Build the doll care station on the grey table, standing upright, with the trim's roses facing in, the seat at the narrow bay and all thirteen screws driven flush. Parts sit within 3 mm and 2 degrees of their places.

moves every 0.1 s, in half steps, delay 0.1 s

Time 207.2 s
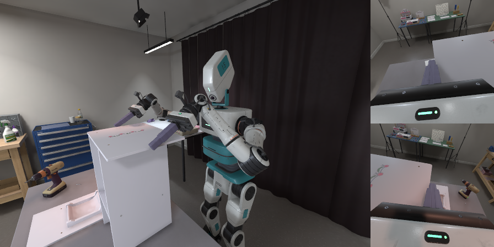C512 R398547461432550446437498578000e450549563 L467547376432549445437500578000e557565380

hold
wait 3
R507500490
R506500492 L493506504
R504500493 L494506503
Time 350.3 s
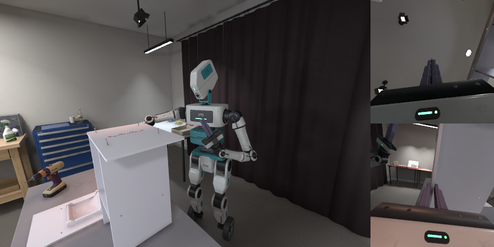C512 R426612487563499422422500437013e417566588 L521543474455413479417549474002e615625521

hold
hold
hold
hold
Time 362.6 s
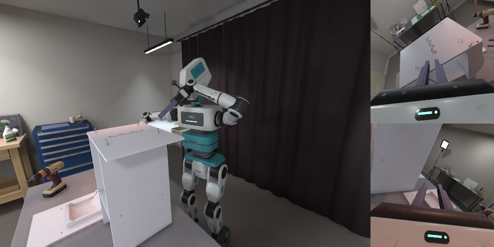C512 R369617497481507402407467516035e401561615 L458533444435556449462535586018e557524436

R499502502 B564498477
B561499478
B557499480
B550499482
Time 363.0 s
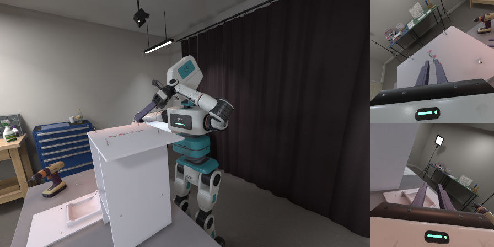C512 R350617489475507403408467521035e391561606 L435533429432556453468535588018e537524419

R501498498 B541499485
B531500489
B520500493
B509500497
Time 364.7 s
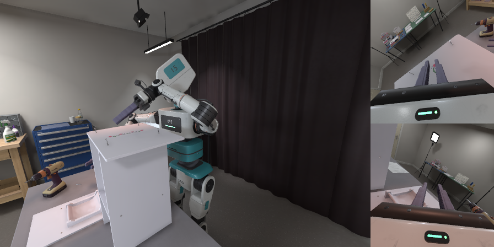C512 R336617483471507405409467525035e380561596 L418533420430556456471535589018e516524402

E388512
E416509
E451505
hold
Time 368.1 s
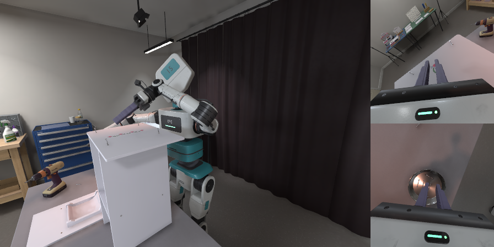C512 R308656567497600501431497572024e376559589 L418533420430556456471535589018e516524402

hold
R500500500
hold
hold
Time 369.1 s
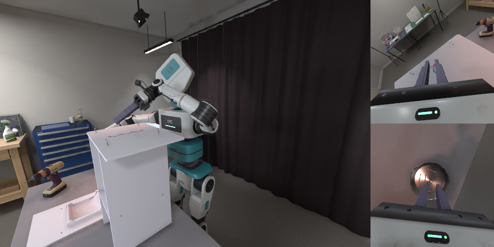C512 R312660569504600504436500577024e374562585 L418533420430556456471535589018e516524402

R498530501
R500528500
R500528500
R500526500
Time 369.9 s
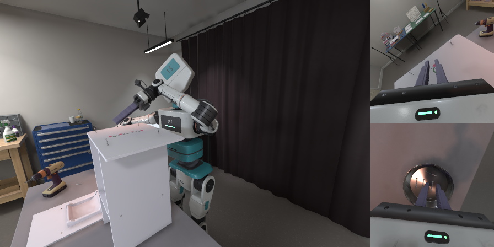C512 R312671569504600504436499577024e374567581 L419533420430556456471535589018e516524402

hold
R499504498500500500476
hold
hold
hold
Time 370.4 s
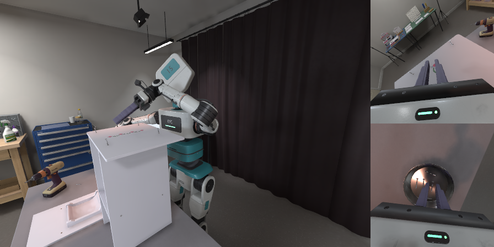C512 R312671569504600503436500577003e374568581 L419533420430556456471535589018e516524402

hold
hold
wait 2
R499478504
R499448503
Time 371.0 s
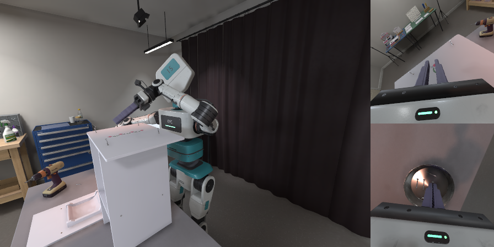C512 R311669569503600504436499577002e374566582 L418533420430556456471535589018e516524402

R505422496
R511414488498502501500
R524422466492506503500
R537438447491508503500
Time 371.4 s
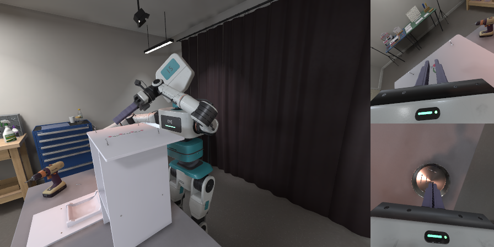C512 R313654567502600502437499578002e376559589 L418533420430556456471535589018e516524402

R539464446491508505500
R533486455493508505500
R521498474
R506502492
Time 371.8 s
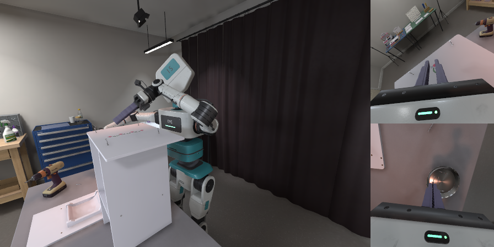C512 R321647556498600497442502581002e381556599 L418533420430556456471535589018e516524402

R499502498497500499500
hold
hold
B498500500
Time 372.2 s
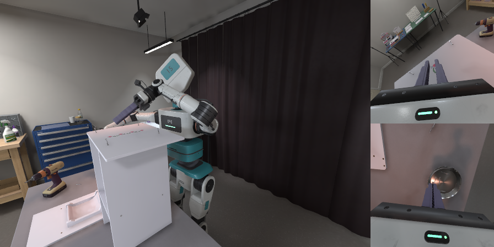C512 R321647556499600496442503581002e381556599 L418533420430556456471535589018e516524402

B491500500
B480500500
B473500500
B477500500
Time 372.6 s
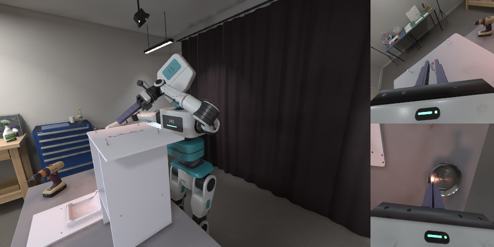C512 R325647560499600496442503581002e384556602 L422533424430556456471535589018e519524405

hold
hold
hold
hold
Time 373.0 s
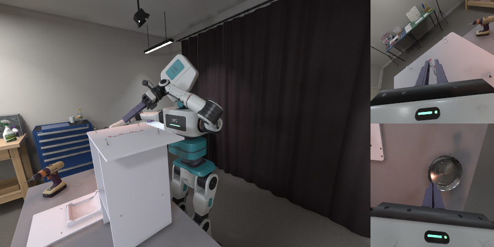C512 R327647563499600496442503581002e388556606 L425533426430556456471535589018e523524409

hold
hold
hold
E504501
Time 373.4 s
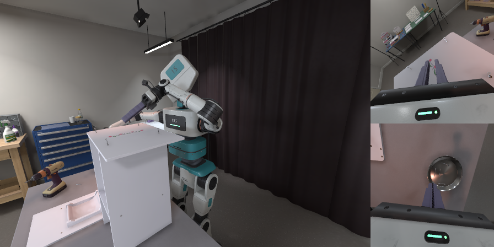C512 R328647563499600496442503581002e388556606 L425533427430556456471535589018e523524409

E522505
E552513
E586521
E613528
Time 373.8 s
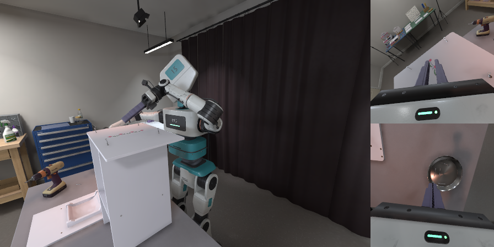C512 R328647563499600496442503581002e388556606 L425533427430556456471535589018e523524409

E628531
E628531
E613528
E584521
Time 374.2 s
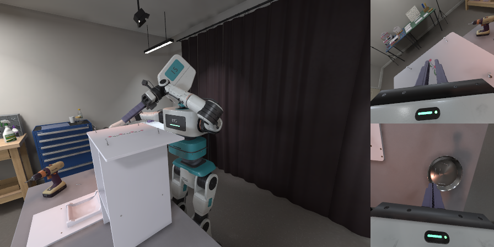C512 R328647563499600496442503581002e388556606 L425533427430556456471535589018e523524409

E549512
hold
hold
hold
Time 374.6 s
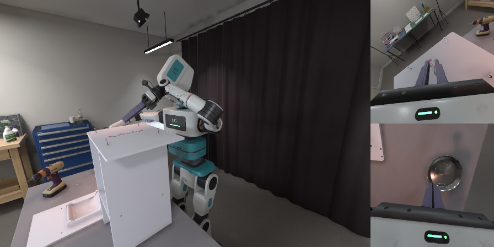C512 R328647563499600496442503581002e388556606 L425533427430556456471535589018e523524409

hold
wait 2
R519474486487488501500
R541444469473476502500
R557418455463468503500
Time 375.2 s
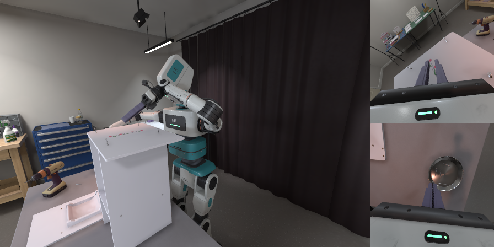C512 R330643561498599489437507577002e392555612 L425533427430556456471535589018e523524409

R567406446458464502500
R573400440458464502500
R574398438460466500500
R574398435461466502500
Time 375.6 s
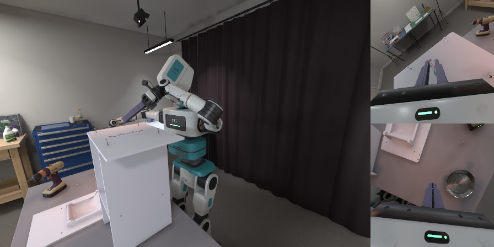C512 R343626551501593464421523557002e401555622 L425533427430556456471535589018e523524409

R574400435464468501500e529512521
R574402435467470500500
R574402435468472501500
R575402434470472502500
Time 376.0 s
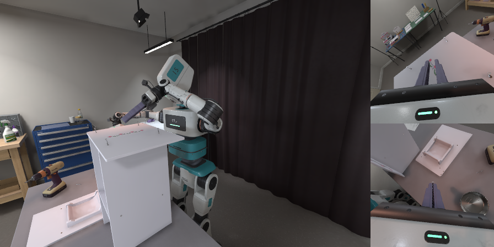C512 R361601535512579440409533526002e408557627 L425533427430556456471535589018e523524409

R575404434470474502500
R574406431471474501500
R574406431471474501500
R574408431471476501500
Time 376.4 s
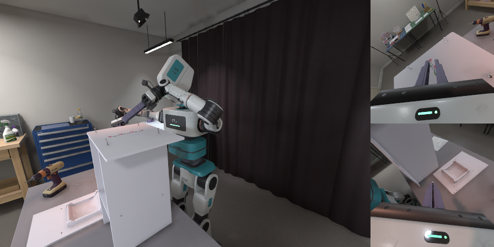C512 R378580521523565428406534500002e406556626 L425533427430556456471535589018e523524409

R575410429471476501500
R575410427470474502500
R575414427470474502500
R574416424468474501500
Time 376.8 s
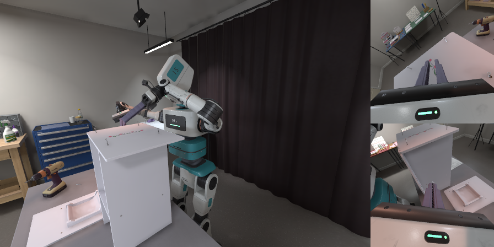C512 R392562507535552422407531479002e401554622 L425533427430556456471535589018e523524409

R575418422467474500500
R578422422466472502500
R577426419463468503500e455468436
R572436423463468503500
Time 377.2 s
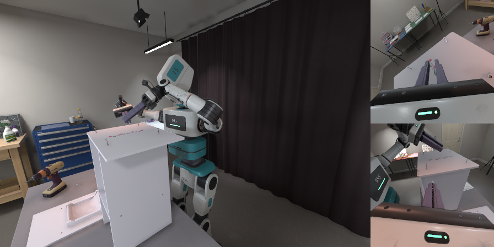C512 R409545490551533421414521453002e392550611 L425533427430556456471535589018e523524409

R563448431463470503500
R548466447468476501500
R531478465476482501500
R515490484
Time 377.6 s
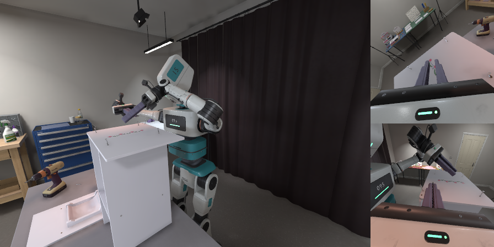C512 R424533474569513429428503431002e382545593 L425533427430556456471535589018e523524409

R506496494496498500500
R500500500
hold
hold
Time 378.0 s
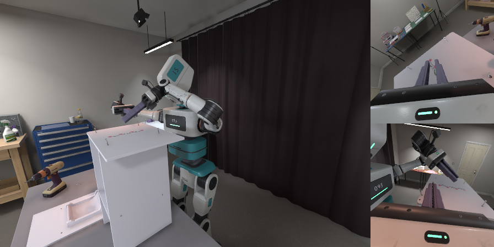C512 R426532473571510430430500429002e381545592 L425533427430556456471535589018e523524409

hold
hold
R514512511
R527524524502498501500
R534530529
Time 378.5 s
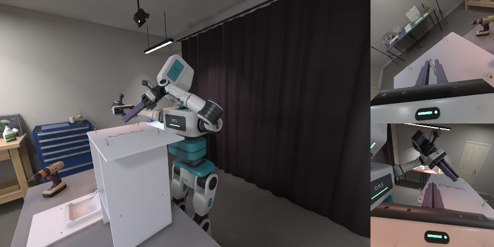C512 R427534474571511430430500429002e382546595 L425533427430556456471535589018e523524409

R531528526
R520528517
R509526508
R503522502
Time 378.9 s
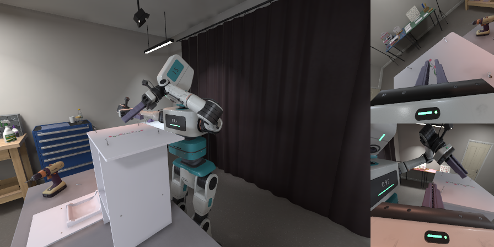C512 R433540479571511431430500428002e384549599 L425533427430556456471535589018e523524409

R502518501
R500516500
R500514500
R500510500
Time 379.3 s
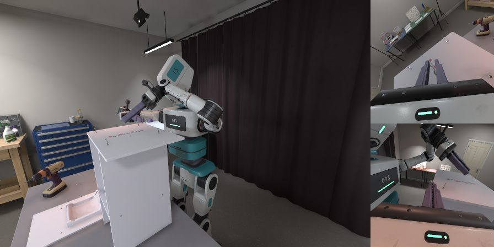C512 R433544479571511431430500428002e385550600 L425533427430556456471535589018e523524409

hold
hold
R500502500502500501516
hold
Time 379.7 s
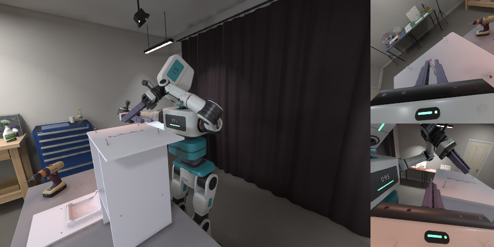C512 R433544479571511431430500428002e385550600 L425533427430556456471535589018e523524409

hold
hold
hold
R500502500
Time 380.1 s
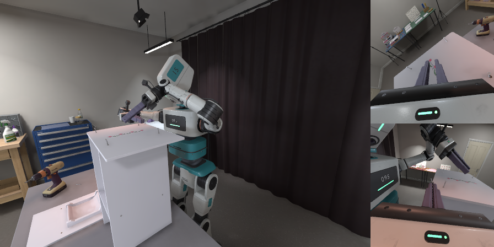C512 R433544479571511431430500428007e385550600 L425533427430556456471535589018e523524409

hold
hold
hold
hold
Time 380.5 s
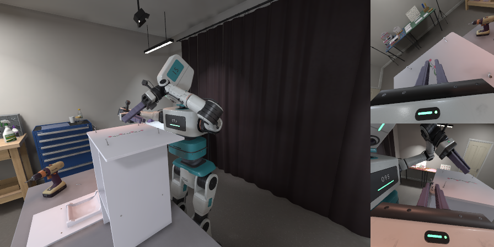C512 R433544479571511431430500428018e385550600 L425533427430556456471535589018e523524409

hold
hold
hold
hold
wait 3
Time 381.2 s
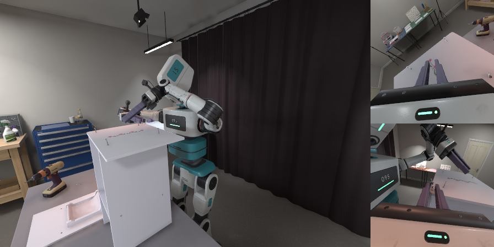C512 R433544479571511431430500428018e385550600 L425533427430556456471535589018e523524409

hold
hold
hold
hold
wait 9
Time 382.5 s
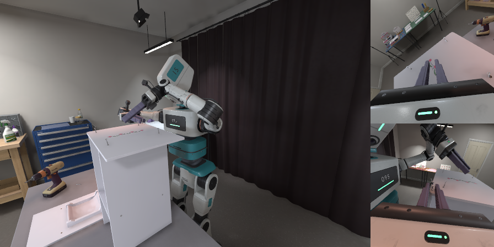C512 R433544479571511431430500428018e385550600 L425533427430556456471535589018e523524409

hold
hold
hold
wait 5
R487494513 L500476467
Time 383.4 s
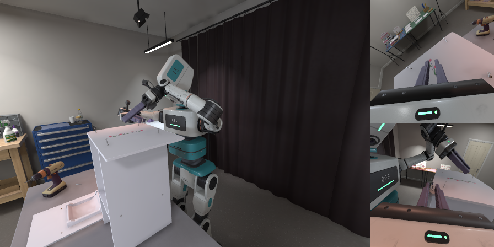C512 R433544479571511431430500428018e385550600 L425533427430556456471535589018e523524409

R473484523500500500500 L499452433
R470480526 L497448411503498502500
R475484524 L491464409506494502500
R484490514 L487502438506494502500
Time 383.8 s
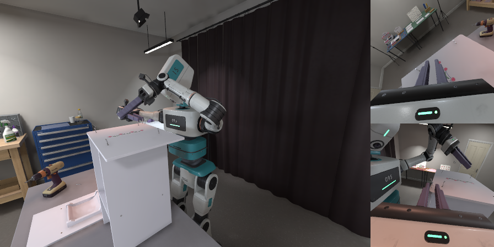C512 R429542483571511431430500428018e386550603 L425525415430556456471534589018e527524408

L485532479505496503500
L490528496503496502500
L497510501
hold
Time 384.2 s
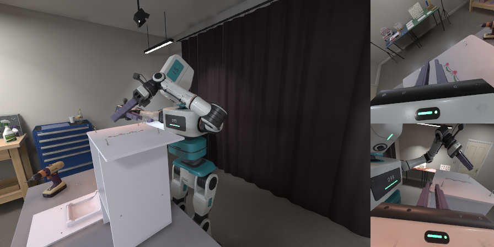C512 R427540485571511431430500428018e387550605 L422528406431557456467529590018e527527407

hold
hold
B496500495
L500500500 B490500486
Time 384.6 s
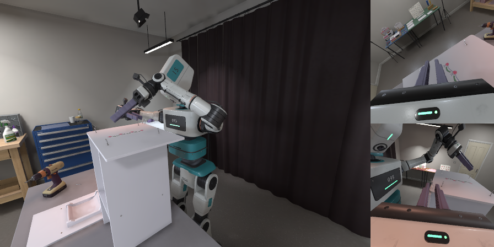C512 R427540485571511430430500429018e388550606 L422528407431557456467529590018e527527407

B482500477
B475501468
L501498503 B468501459
R501500503 B461502450
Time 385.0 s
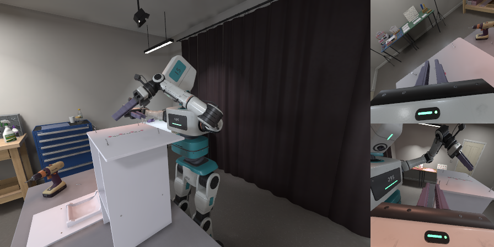C512 R430540497565511425425500434018e397550617 L419528420428557461474530592018e524527411

L500498504 B456502443
B451503437
B447503431
R502498501 L500500500 B443504426
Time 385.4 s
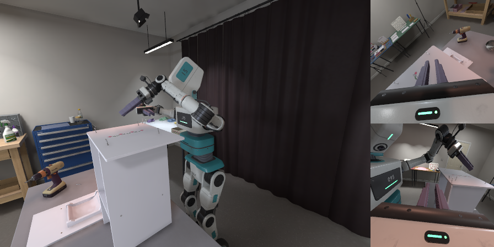C512 R442541529548511413413500451018e439550655 L416528455421557477494530595018e516527425

B441504423
B440505422
B439505421
B439505420
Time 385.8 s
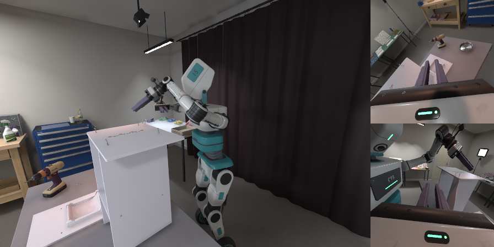C512 R461540557529511405404500471018e478550677 L420528490418557494514530594018e512527438

B439504421
B441504424
B445504428
B449504433
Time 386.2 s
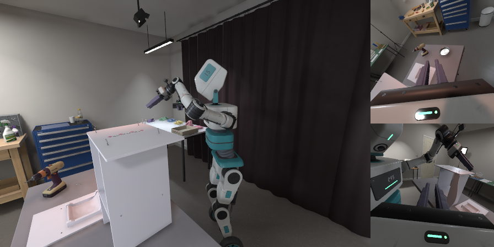C512 R490540583506511401400500494018e535550696 L434528528419557514536530588018e511527455

B453503438
L499502498 B458502445
B463501453
B470501461
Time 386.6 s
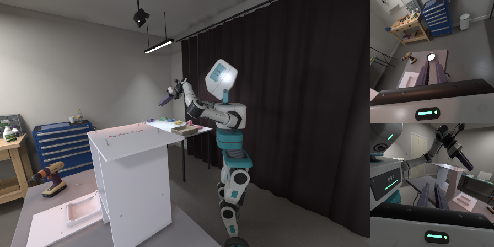C512 R515540597488511401401500512018e582550700 L450528553423557528551530580018e512527469

R497502497 L497502497 B477501469
L497502497 B484500479
B491500489
R497500499 L497500499 B498500496
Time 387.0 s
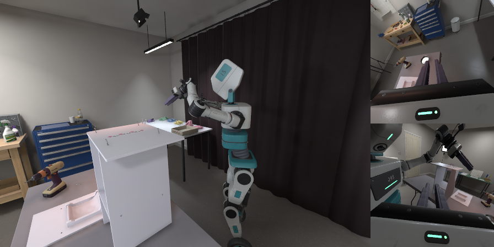C512 R528540602479511403402500521018e606550699 L459528564425557534558530576018e514527476

B505500499
B512500499
L498502501 B518500498
B524500497
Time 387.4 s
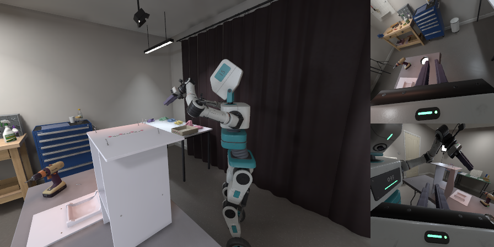C512 R523540603479511403402500521018e604550700 L455528565426557535558530576018e510527477

B530500497
B535500496
B540499495
B546499494
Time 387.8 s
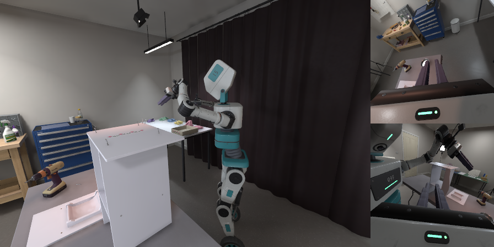C512 R511540607478511403403500522018e595550703 L442528570426557536559530575018e499527480

B551500494
B555500494
B559500493
B562499492
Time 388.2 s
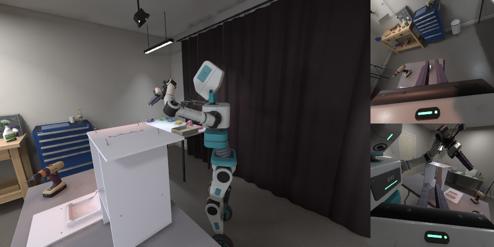C512 R490540614476511404403500524018e576550708 L420528578427557537561530574018e476527487

B565499492
B568500492
B570500492
B571499492
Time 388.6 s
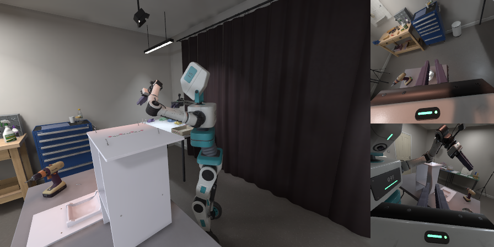C512 R459540625473511404404500527018e545550717 L388528591428557539563530572018e439527500

B572499492
B572500491
B572500491
B571499492
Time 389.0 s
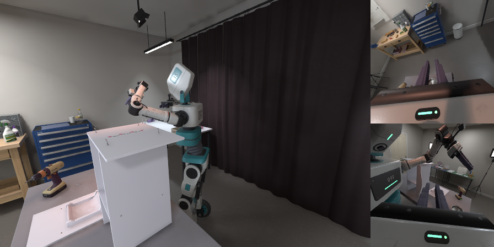C512 R434540635471511405404500529018e525550724 L362528603429557541564530571018e414527509

B570499492
B568499492
B565500492
B562500492
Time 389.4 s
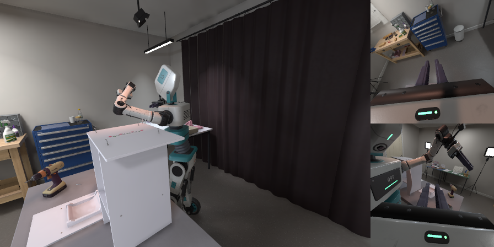C512 R406540647469511406405500531018e499550733 L333528616430557543566530569018e383527521

B559500493
B556499494
B552499494
B547500494
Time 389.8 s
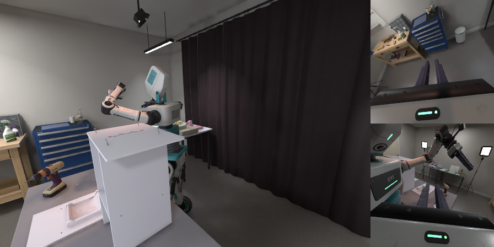C512 R380540658467511406406500533018e472550744 L307528629431557544568530567018e351527534

B541500495
B536500496
B530500496
B525500497
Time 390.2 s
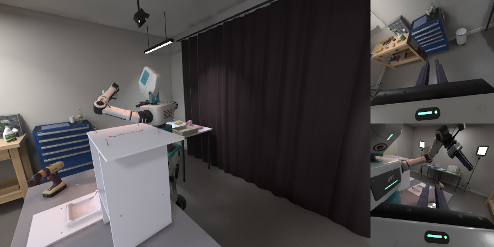C512 R365540665465511407406500535018e459550749 L292528637432557545569530566018e335527542

B519500498
B512500499
B506500499
hold
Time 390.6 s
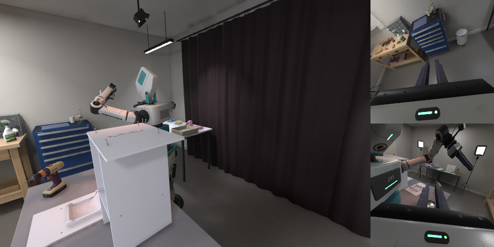C512 R360540667465511407406500535018e454550751 L287528640432557546569530566018e329527544

hold
hold
hold
hold
E508498
